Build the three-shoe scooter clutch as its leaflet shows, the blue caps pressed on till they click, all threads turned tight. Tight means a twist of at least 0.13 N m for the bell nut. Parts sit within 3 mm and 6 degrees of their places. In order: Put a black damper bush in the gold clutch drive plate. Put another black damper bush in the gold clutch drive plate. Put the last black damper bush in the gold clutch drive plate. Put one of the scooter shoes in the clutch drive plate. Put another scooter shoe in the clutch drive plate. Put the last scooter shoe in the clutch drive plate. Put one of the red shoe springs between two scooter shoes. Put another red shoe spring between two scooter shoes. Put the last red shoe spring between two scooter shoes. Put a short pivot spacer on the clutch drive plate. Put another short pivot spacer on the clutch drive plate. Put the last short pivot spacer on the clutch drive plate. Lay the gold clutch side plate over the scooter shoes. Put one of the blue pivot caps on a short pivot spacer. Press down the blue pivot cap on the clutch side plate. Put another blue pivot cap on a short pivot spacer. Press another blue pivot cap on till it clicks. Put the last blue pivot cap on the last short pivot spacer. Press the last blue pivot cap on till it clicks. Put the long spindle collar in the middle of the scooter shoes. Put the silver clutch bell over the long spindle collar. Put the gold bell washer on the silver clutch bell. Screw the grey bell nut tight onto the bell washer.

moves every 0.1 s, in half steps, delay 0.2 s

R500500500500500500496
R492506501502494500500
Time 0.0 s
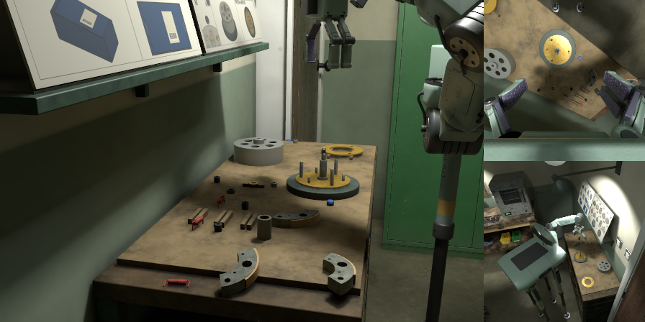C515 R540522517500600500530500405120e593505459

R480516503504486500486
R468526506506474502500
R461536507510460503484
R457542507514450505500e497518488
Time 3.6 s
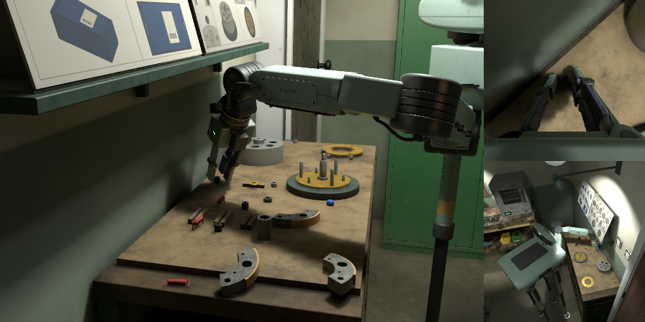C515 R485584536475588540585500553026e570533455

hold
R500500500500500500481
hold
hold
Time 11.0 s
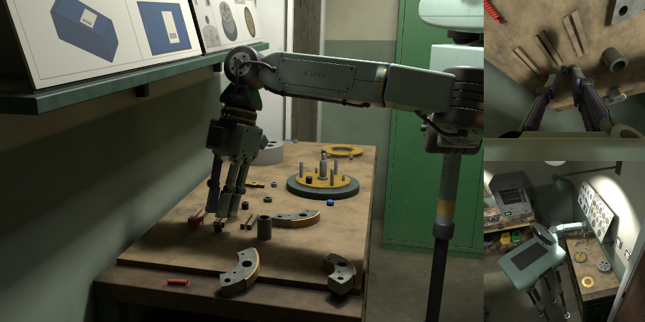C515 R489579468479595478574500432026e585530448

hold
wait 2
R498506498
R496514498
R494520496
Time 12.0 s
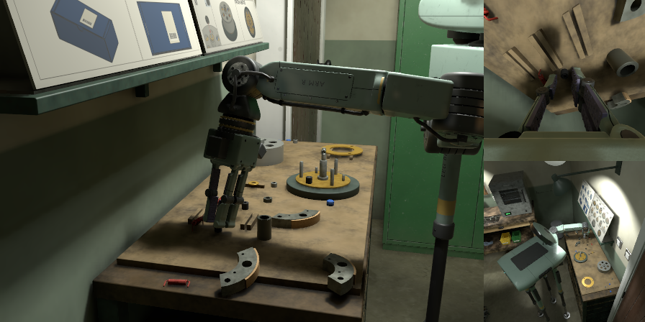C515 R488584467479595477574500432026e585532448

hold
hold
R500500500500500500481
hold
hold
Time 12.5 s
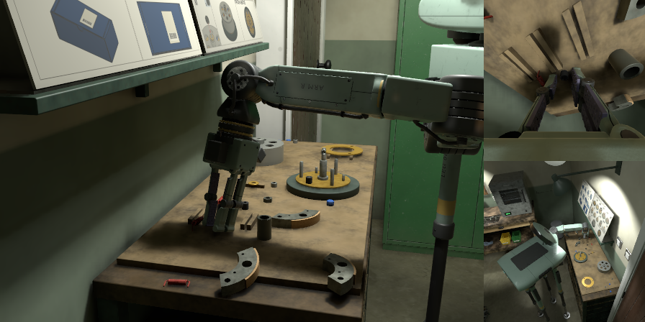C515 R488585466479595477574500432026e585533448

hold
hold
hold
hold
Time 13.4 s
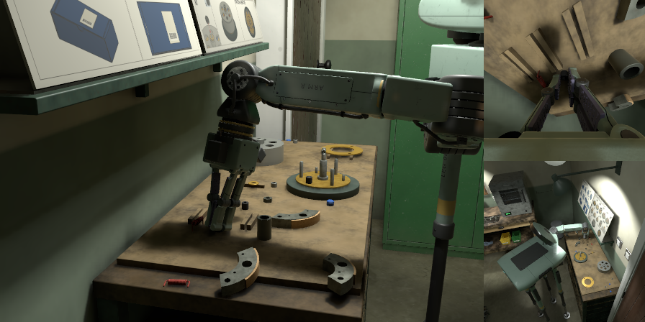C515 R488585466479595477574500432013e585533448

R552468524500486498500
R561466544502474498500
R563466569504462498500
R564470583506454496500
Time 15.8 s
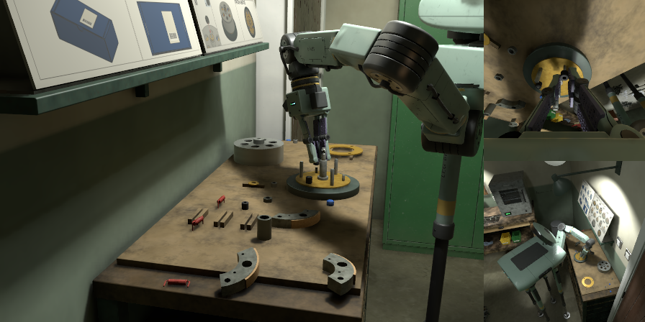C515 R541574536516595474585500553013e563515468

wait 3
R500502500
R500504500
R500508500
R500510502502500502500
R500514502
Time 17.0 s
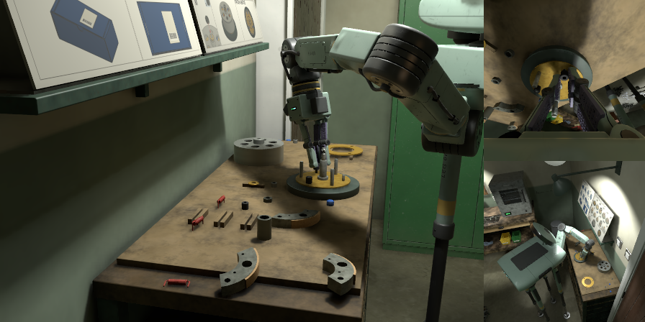C515 R541578536516596475585500553013e563517467

hold
hold
R500500500500500500510
R500500500500500500507
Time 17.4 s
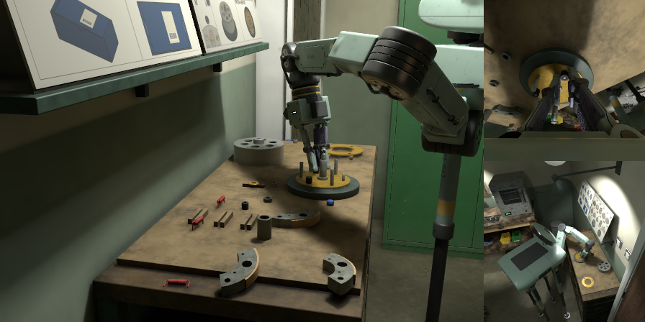C515 R541579536516596475585500553013e563517467

hold
hold
hold
hold
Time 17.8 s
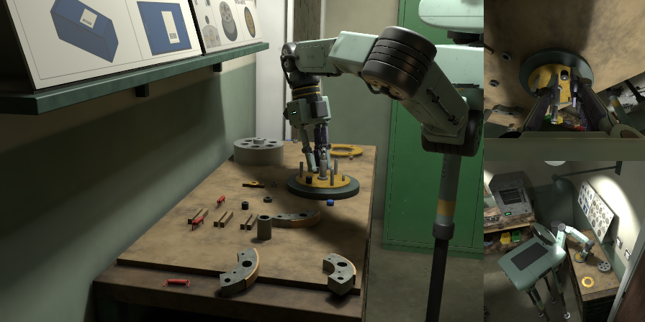C515 R541579536516596475585500553020e563517467

R500478500
R500454500
R500430500
R498420498
R489428487502500500500
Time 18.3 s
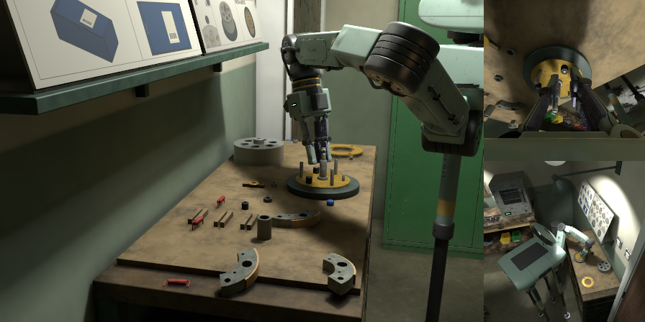C515 R541571536515596475585500553020e565514468

R478448474504500502500
R461482453510500505500
R445510434513500509503
R433530421515498511500
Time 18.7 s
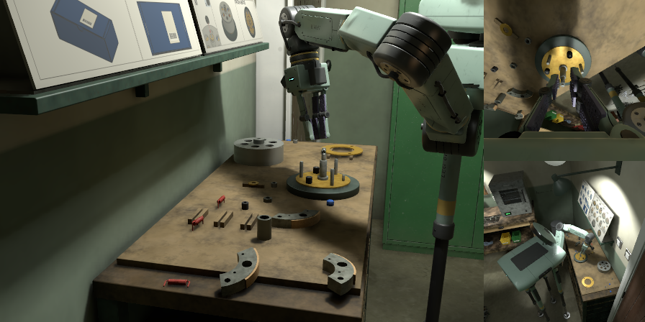C515 R537560531513597479585500553020e569514465

R430538417517500511500e536564446
R428540417517500511500e549540455
R430540417517500513505e549534463
R430538417517500513500e536546466
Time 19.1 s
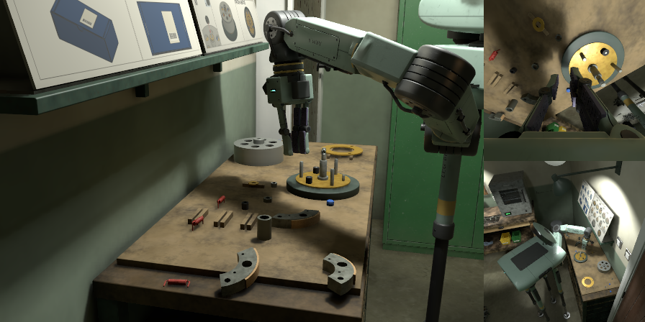C515 R522567515507599491585499553020e577525454

R430538417517500513500
R431540421515500513500
R441540430513500511500
R457534451509500509500
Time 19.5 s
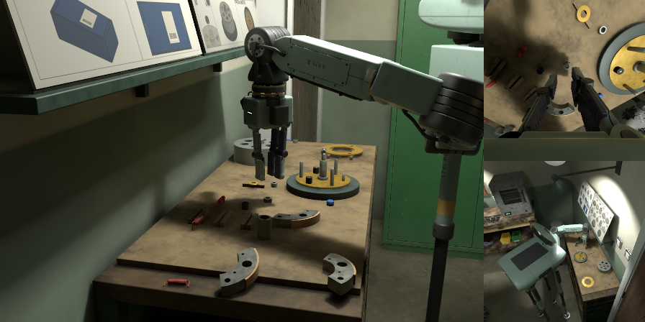C515 R508575498498600504585499553025e582536448

R476526474506500506500
R489516489
R496508498
R498504500
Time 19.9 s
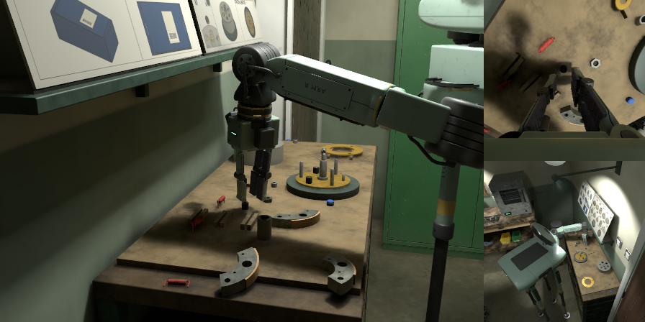C515 R502580491495599509585500553025e583542446

hold
R500500500
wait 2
R498506506
R493512512
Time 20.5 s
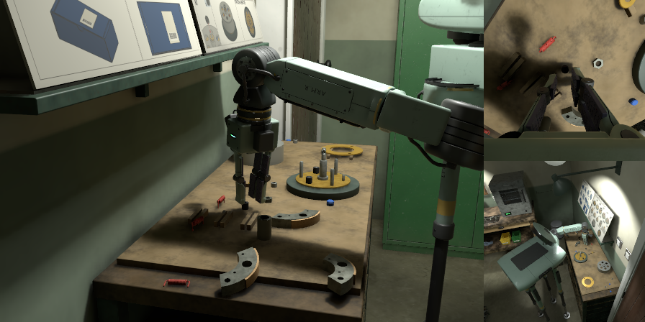C515 R502581491494599509585500553025e584542446

R491516517
R489518519
R491516515
R493512510
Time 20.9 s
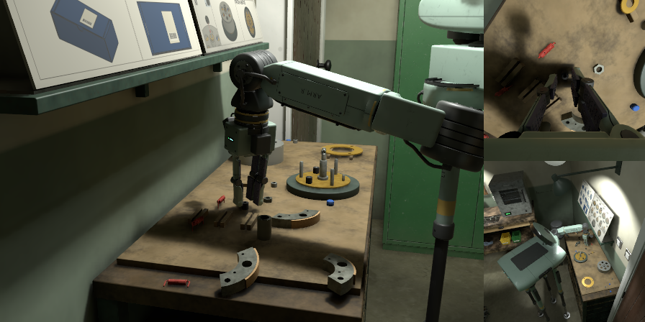C515 R500584494494599509585500553025e581543447

hold
hold
R500500500500500500482
hold
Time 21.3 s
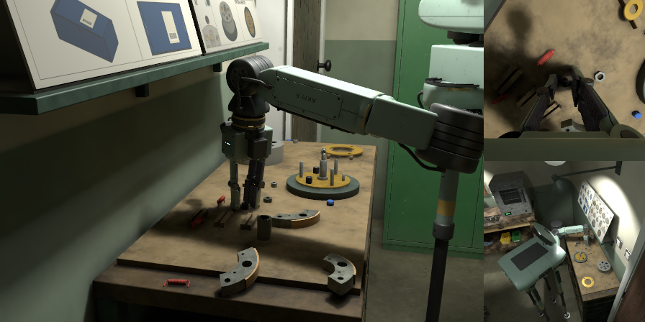C515 R499585495494599509585500553025e580544447

hold
hold
hold
hold
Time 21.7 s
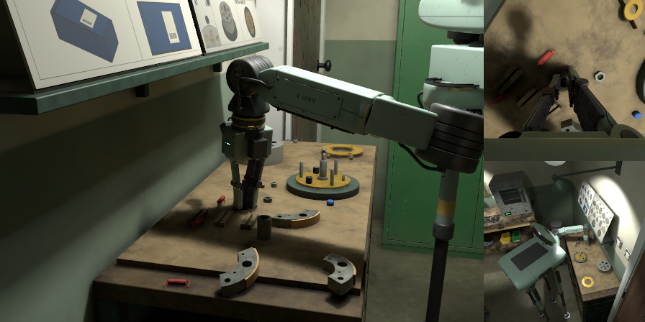C515 R499585495494599509585500553012e580544447

hold
hold
R520492497
R542484495
R566476499
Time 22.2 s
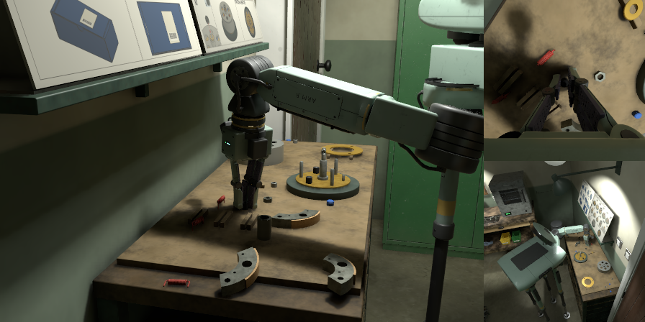C515 R500585495494599509585500553012e581544446

R580472506
R587468524
R589466544
R590464559
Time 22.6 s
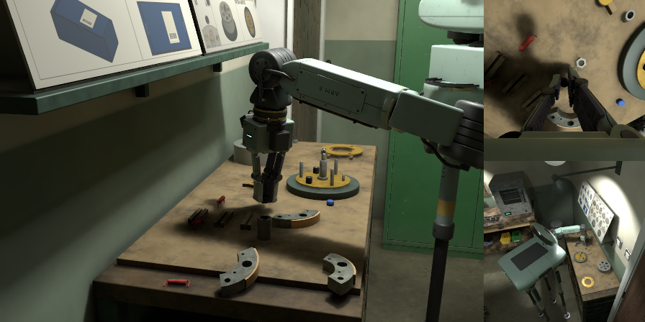C515 R514580495493599508585501553012e593541443

R590464565
R588466566
R588466566
R586468566
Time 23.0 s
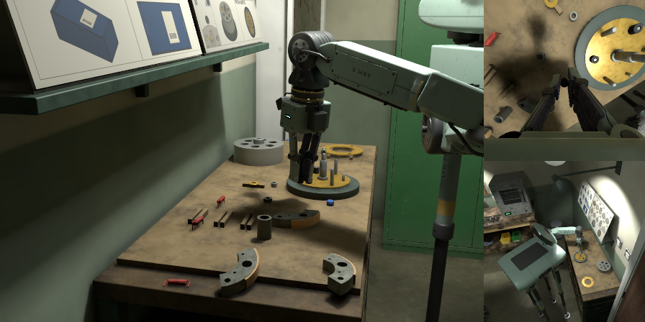C515 R532573507493599508585501553012e600536443

R580478562
R563502549
R540524531
R521536518
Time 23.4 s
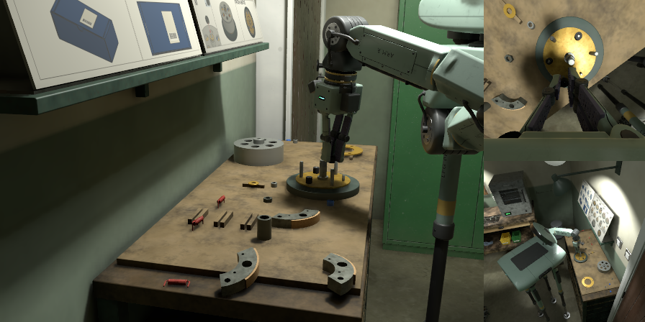C515 R549567520493599508585502553012e604531444

R508534507
R500522502
R500512500
hold
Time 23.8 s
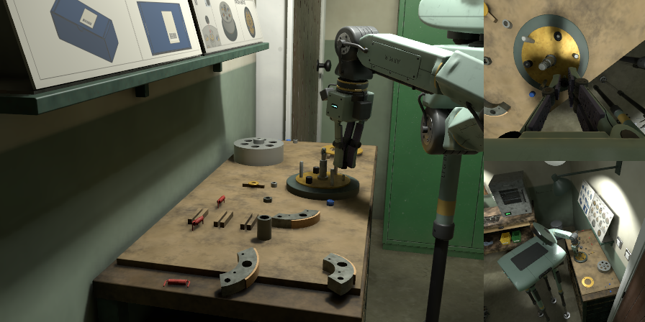C515 R553574523494599509585500553012e604533443

hold
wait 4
R500504498
R500508498
R500510500
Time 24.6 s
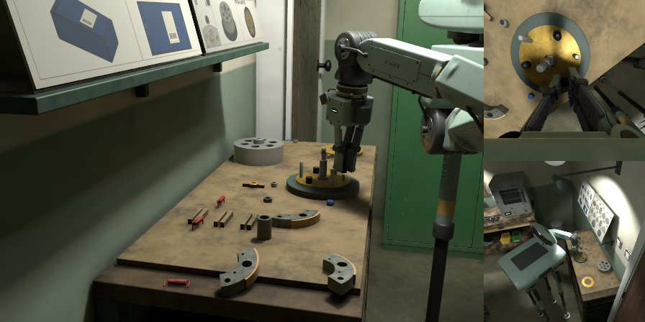C515 R553575523494599509585500553012e604533443

R500514500
R500518500
R500516500
R500512500
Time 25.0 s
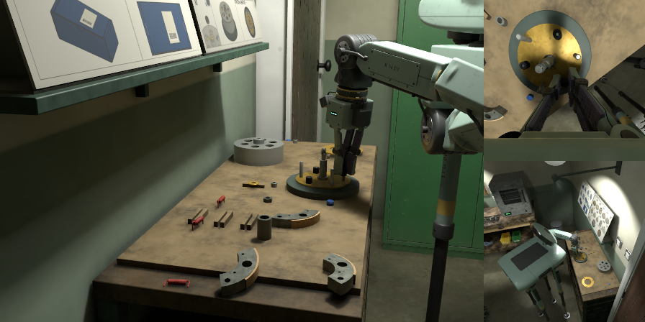C515 R553578523494599509585500553012e604535443

hold
R500502500
hold
hold
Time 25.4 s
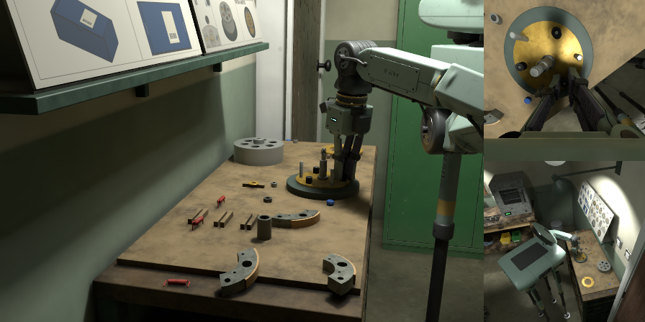C515 R553580523494599509585500553012e604535443

R500500500500500500510
R500500500500500500508
hold
hold
hold
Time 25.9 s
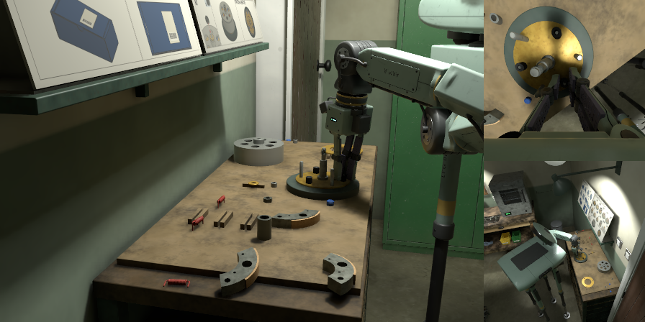C515 R553580523494599509585500553020e604535443

hold
R500480500
R500456500
R498436496
R499430490500502500500
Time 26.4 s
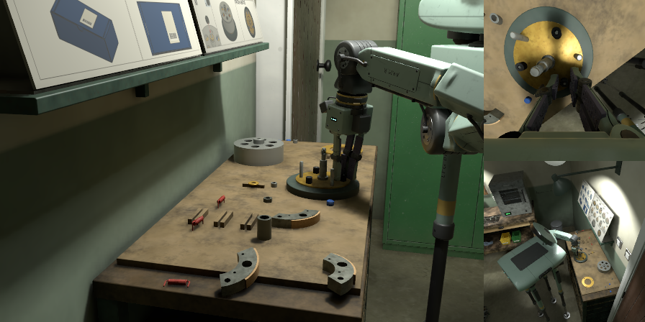C515 R553577523494599509585500553020e604534443

R494444468500506500500
R490464441498510498504e533510492
R484490413498512498500e559512494
R481506396496516498506e582496500
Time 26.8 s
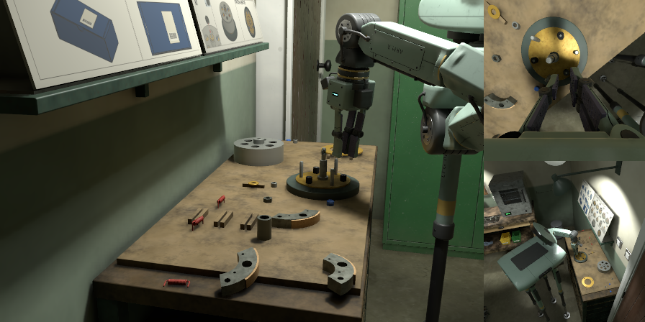C515 R552565519494599509586500551020e607532443

R482514390496516500500e586486508
R482514388496518500503e568494507
R482514388496518500500e552496508
R482514388494518500503e538498507
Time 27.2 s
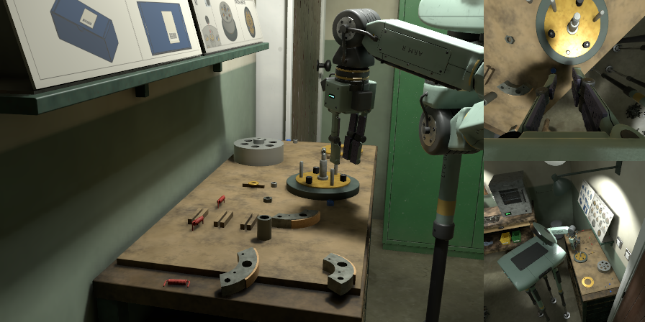C515 R548565497496600508591500541028e623532444

R482514388494516500500e531488510
R482514390494516500503e520494505
R480514388494518500500e508502501
R480514390494518500503e504492502
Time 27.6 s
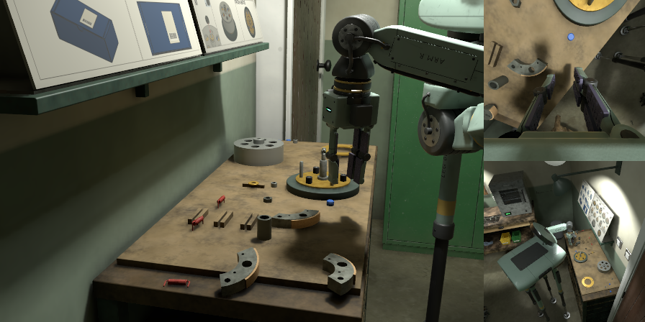C515 R545568474498600506596500530034e629531445

R480516388494518500500e498492502
R480514386494518500503e488502497
R480514388494518500500
R480516388494516500503
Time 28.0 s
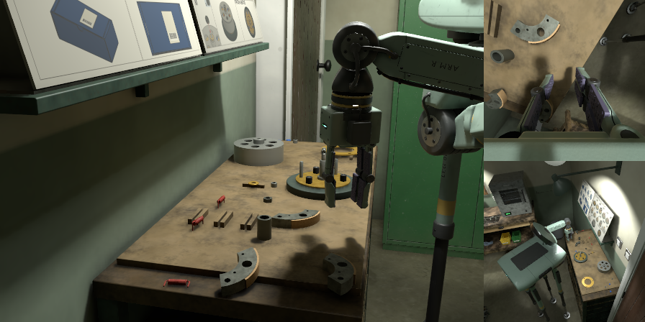C515 R541571451499600504599500517039e628531445

R481518396494516500500
R484520411496514500500
R488520439496510502500
R493520463
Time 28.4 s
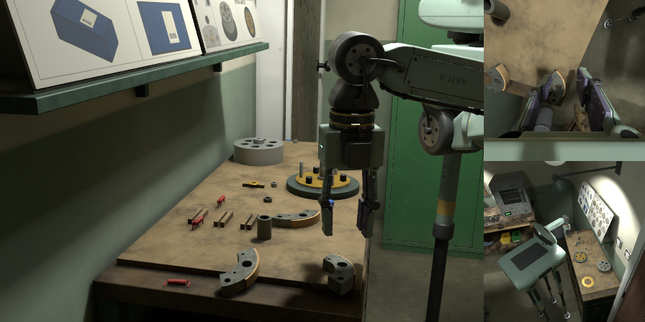C515 R537574430501600502600499505044e623535443

R495512486
R496506496498500500500
hold
hold
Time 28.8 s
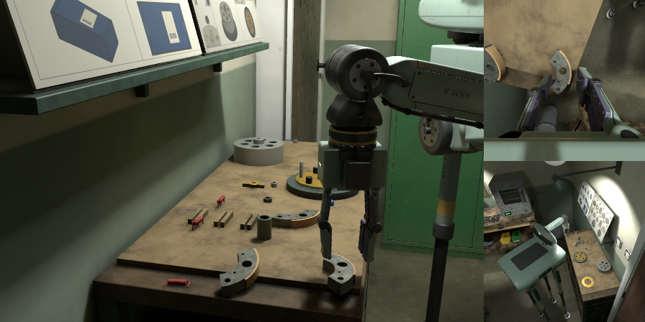C515 R536577423500600500600500502044e622536442

hold
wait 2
R500508500
R500518500
R500526500
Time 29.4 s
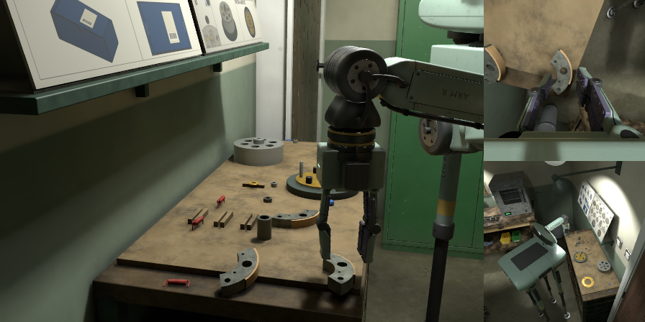C515 R536578423500600500600500502044e622537442

R500530502
R502524502
R500516500
hold
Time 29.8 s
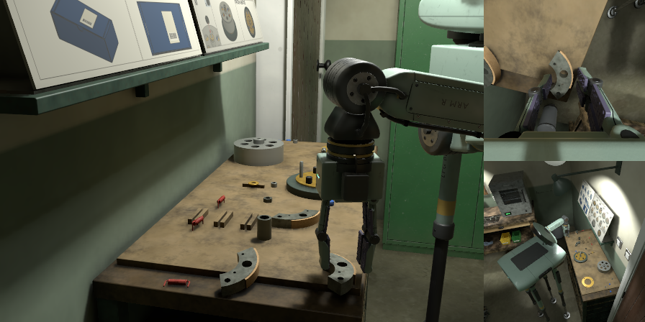C515 R536583423500600500600500502044e622539442

R500504500
hold
R500500500500500500477
hold
hold
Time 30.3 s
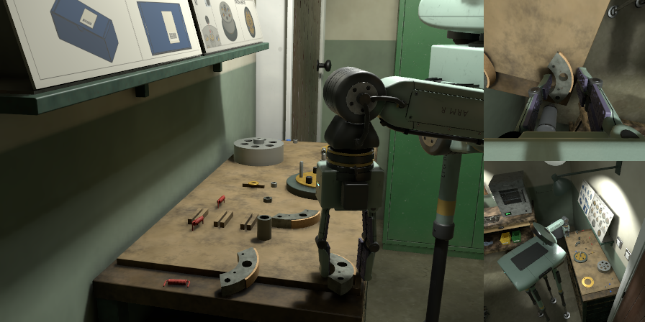C515 R536585423500600500600500502044e623540442

hold
hold
hold
hold
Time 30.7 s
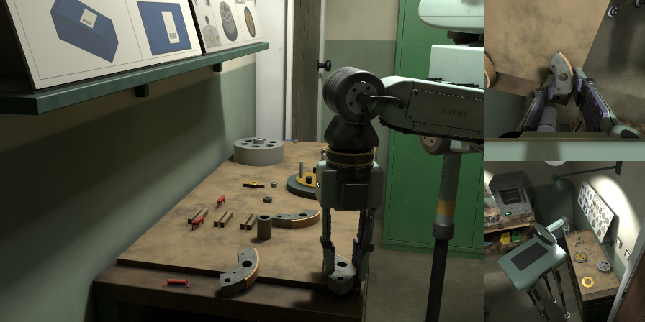C515 R536585423500600500600500502030e623540442

hold
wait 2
R501484510500496500500
R502470524500490500500
R502458552500480500500
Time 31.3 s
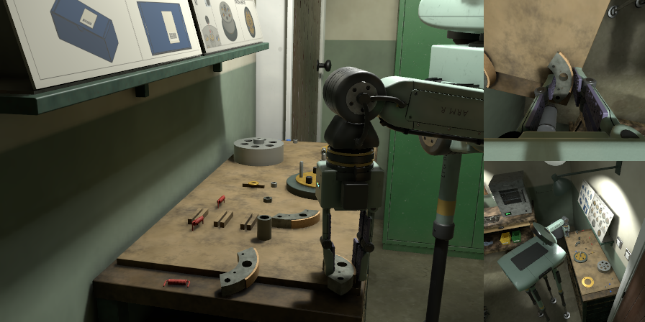C515 R536585423500600500600500503030e623539442

R505458577500470500500
R505464599500462500500
R506468607500458500500
R508472613502456500500
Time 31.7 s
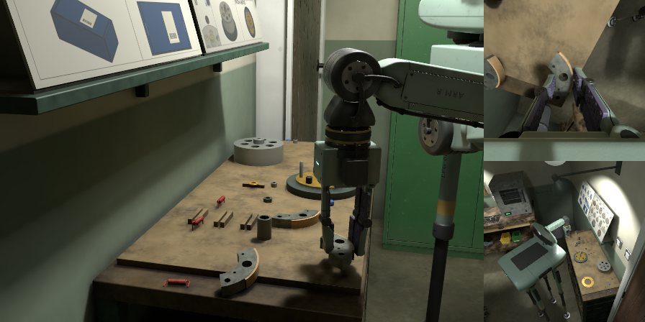C515 R536577435500600500598500519030e625533444

R506472611502456500500
R506472613502456500500
R506470615502454500500e487464513
R506472615502456500500e479476507
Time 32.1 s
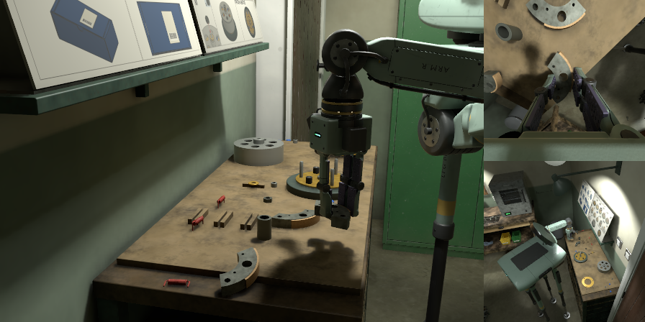C515 R538571458500600499587500549030e626525447

R506472613502456500500e468486502
R506472615502456500500e462482505
R506472615502456500500e453480507
R506472613502456500500e445478508
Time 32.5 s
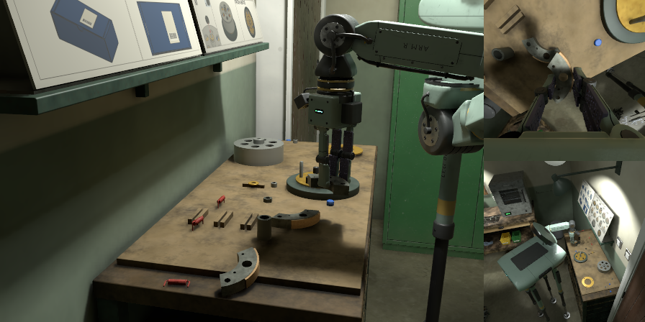C515 R539566482500600499567501574030e621520448

R506472615500454500500e431484505
R506472615500454500500e421488508
R506472615502456500500e417484516
R504472611502458500500e412484522
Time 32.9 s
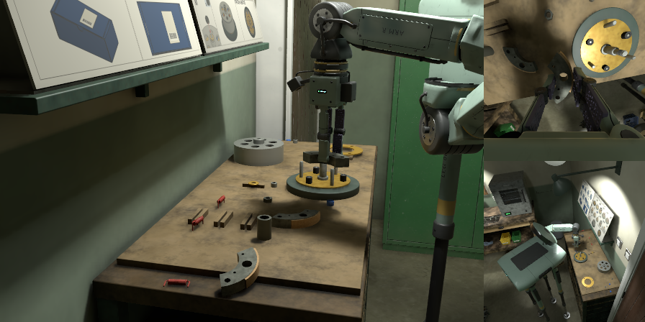C515 R541561505500600499541501591030e607516450

R504474611502458500500e402488527
R505488599502462500500e404496527
R504508579502468500500e414510522
R503536548502480500500e425540507
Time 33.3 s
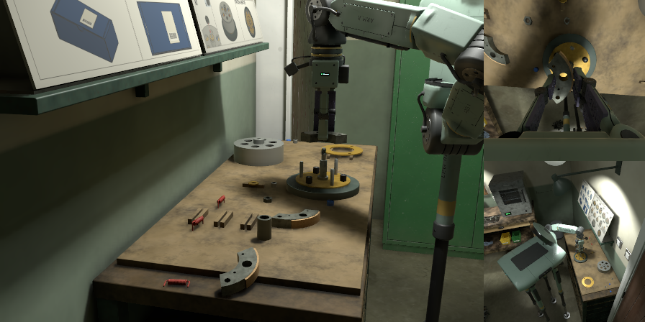C515 R542556528500600499512501599030e588513455

R500556524502490500500e448552494
R499554508
R500538502
R500522500500500500500
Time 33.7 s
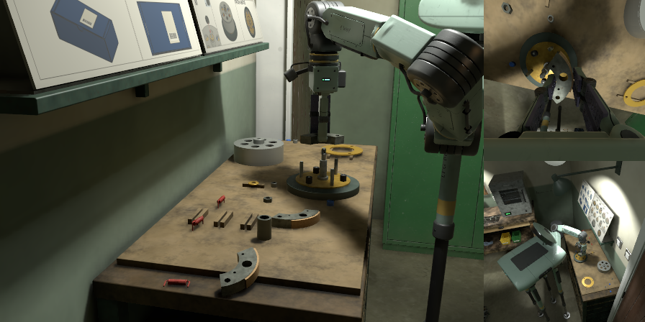C515 R543564537500600500499500600030e577521455

R500508498
hold
R500498500
hold
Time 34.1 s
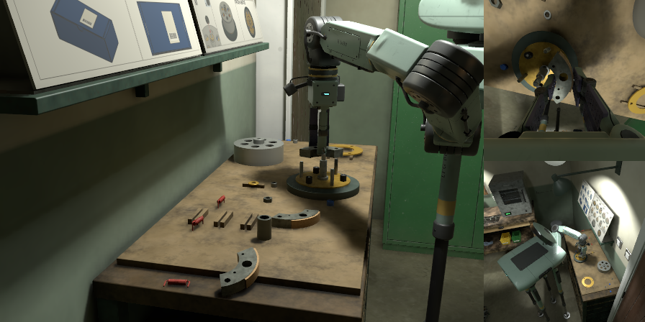C515 R543569537500600500498500600030e577522455

hold
hold
R502500500
R502502500500500502500
R502504500
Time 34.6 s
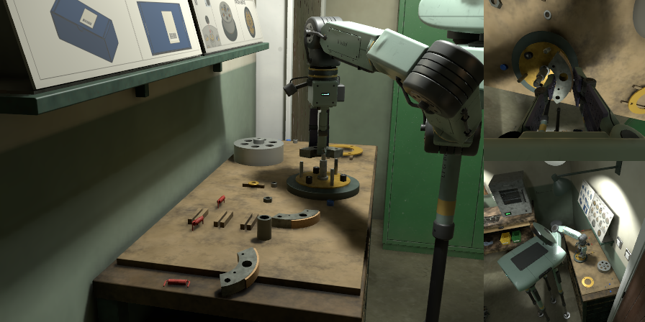C515 R543569537500600500499500600030e577522455

R500506500
R500514500
R500522500
R500526500
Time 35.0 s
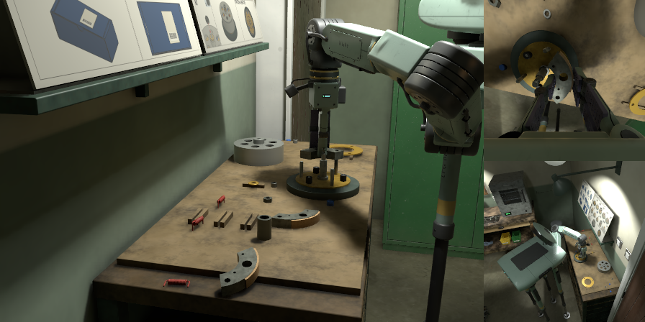C515 R543570537499600500499500600030e578523454

R500524500
R500522502
R502520500
R502516500
